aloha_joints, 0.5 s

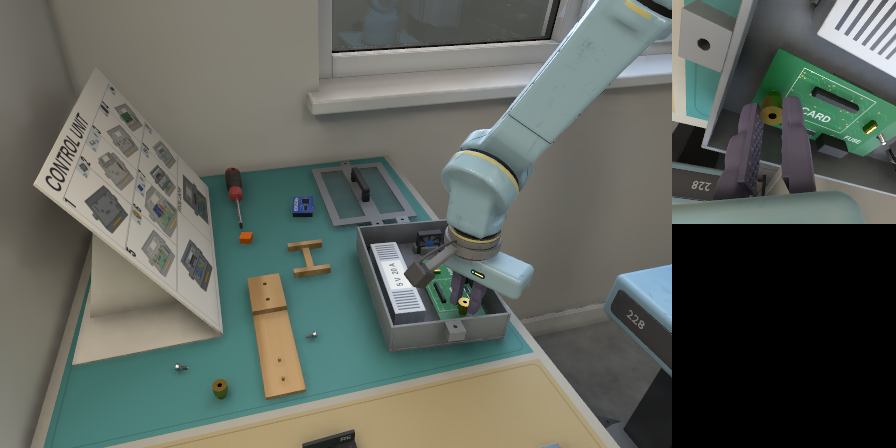R joints -6 36 -27 126 30 30 88, 448 -106 48, 0 1 -100, 55 -84 -1, 15. Torso joints 516. Base. Camera 739 308 495, -21 -80 -57, -97 25 1
[-0.103, 0.620, -0.472, 2.205, 0.517, 0.531, 1.534, 0.21, 0.516, 0.000, 0.000, 0.000]

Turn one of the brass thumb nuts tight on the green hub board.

[-0.276, 0.690, -0.711, 2.225, 0.752, 0.641, 2.093, 0.00, 0.516, 0.000, 0.000, 0.000]
